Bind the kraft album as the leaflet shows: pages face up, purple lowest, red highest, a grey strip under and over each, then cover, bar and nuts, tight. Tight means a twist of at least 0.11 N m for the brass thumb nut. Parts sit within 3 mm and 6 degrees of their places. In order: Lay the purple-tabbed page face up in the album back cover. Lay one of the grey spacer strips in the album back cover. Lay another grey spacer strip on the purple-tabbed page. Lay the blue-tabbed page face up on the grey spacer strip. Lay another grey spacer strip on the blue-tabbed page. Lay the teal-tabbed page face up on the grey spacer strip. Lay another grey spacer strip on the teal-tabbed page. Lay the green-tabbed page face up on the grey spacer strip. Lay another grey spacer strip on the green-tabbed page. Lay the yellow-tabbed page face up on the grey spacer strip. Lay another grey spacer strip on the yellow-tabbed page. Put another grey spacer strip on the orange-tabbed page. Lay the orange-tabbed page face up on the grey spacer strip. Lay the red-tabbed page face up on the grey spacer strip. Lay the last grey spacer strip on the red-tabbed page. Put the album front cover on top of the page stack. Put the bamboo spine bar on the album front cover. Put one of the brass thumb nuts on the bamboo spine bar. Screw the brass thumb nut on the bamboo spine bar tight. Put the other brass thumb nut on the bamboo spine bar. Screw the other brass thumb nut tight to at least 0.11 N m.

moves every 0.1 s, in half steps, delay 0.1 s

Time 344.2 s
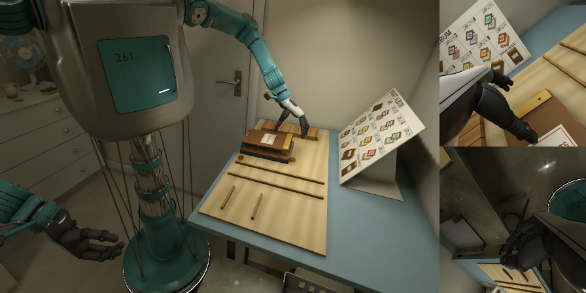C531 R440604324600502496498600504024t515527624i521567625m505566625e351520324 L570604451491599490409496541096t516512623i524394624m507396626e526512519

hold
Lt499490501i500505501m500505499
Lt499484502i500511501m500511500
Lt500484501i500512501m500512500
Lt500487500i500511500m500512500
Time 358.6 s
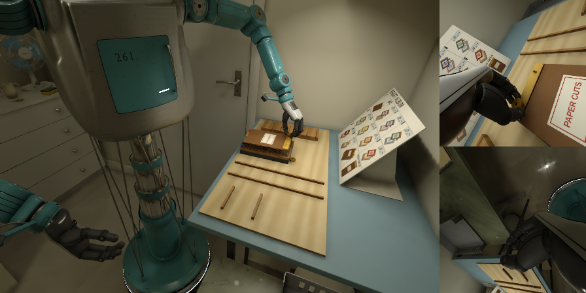C531 R439604324600502496498600504024t515527624i521567625m505566625e351520324 L574610460500600500459501591017t516471624i523439625m506438625e532507513

L501502498500604500500
L501502498500604500500
L501502498501602498500
L500502500501600498500
L500502500500596500500
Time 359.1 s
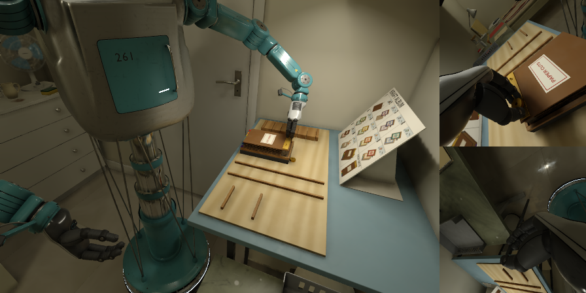C531 R439604324600502496498600504024t515527624i521567625m505566625e351520324 L573610460500600499547501588017t516470624i523439625m506438625e536520501

L501502498502588501500
L501500498503572499500
L501500498501556498500
L501502498500538500500
L501500498502524501500
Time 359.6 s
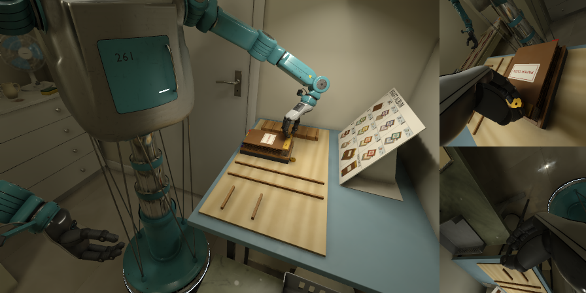C531 R440604324600502496498600504024t515527624i521567625m505566625e351520324 L574610460500600499586501550017t516470624i523439625m506438625e539526486

hold
Lt499489497m500505498
hold
hold
L500500500500492500500t499493498i500504499m500504499
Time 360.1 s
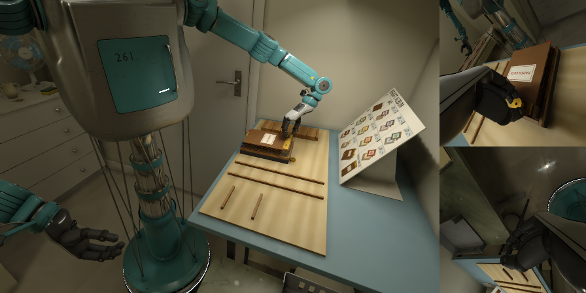C531 R439604324600502496498600504024t515527624i521567625m505566625e351520324 L574610460499600500590500544017t516470624i523439625m506438625e540527481

L500500500500482500500t500498500i500501500m500501500
L500500500500466500500t500501500i500499500m500499500
L499498502501448498500t500501500i499498500m500499500
L499498502501426498500t501502500i499498500m500498500
L499498502498408499500t501502500i500497500m500498500
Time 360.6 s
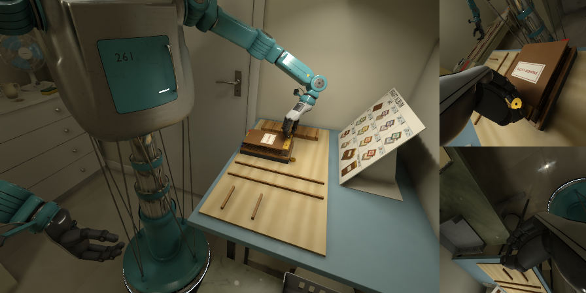C531 R440604324600502496498600504024t515527624i521567625m505566625e351520324 L573610460500600501573499568021t515472624i523437625m506436626e538525489

L502498501498396499500t500504500i500494500m500494499
L500498500498388499500t500503500m500495499
L501498498498384499500t500501500i500497500m500497500
L501500498498384499500i501499500
L501500498498384499500
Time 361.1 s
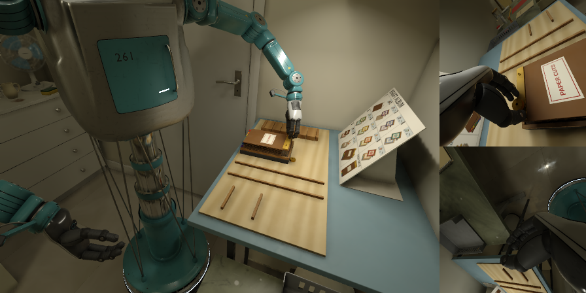C531 R439604324600502496498600504024t515527624i521567625m505566625e351520324 L574610459500600500476500597030t515476624i523431625m507430625e533509512

L500500500498382499500
L502500501498382499500
L499502502500384500500
L499500502500386500500
L500500500502386501500
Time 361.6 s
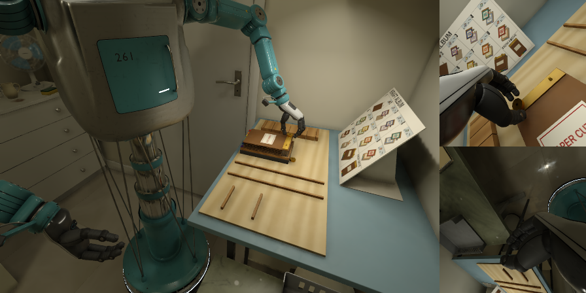C531 R439604324600502496498600504024t515527624i521567625m505566625e351520324 L574610459500600499407500537030t515475624i524431625m507431626e533506513

L501500498502384501500
L501502498500386500500
L501500498501392498500e502570452
L501500498503400499500
L501500498502416501500
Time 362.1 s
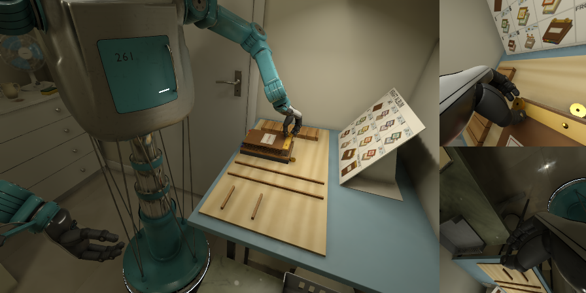C531 R439604324600502496498600504024t515527624i521567625m505566625e351520324 L574609460500600500419500442030t515475624i524431625m507431626e533521505

L501502498500432500500
L501500498501454498500
L501500498501472498500
L501500498500488500500
hold
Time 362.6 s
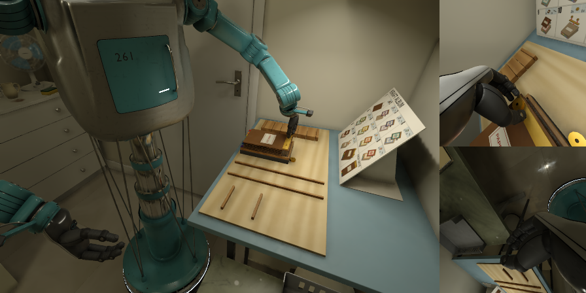C531 R439604324600502496498600504024t515527624i521567625m505566625e351520324 L574609460500600500453500412030t515475624i524431625m507431626e533530496

hold
Lt500498500i500503500m500503500
Lt500496500i500505500m500506500
Lt500496500i500505500
Lt500496500i500506500m500506500
Lt500499500i500505500m500506500
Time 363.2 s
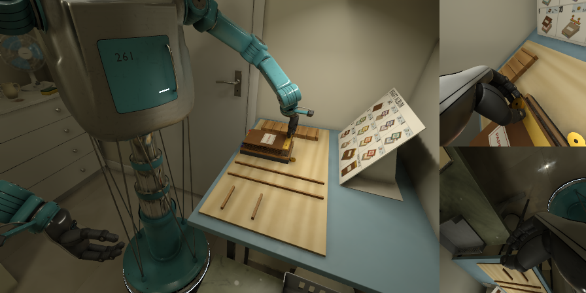C531 R440604324600502496498600504024t515527624i521567625m505566625e351520324 L574610459500600500453500412022t516472624i524435625m506436626e533531496

Lt499501500i500506500m500501500
Lt500497499i499502499m500502498
Lt500492498i499502499m500503498
Lt501489497i499503498m500504498
Lt500493499i499503499
hold
L500500500500506500500
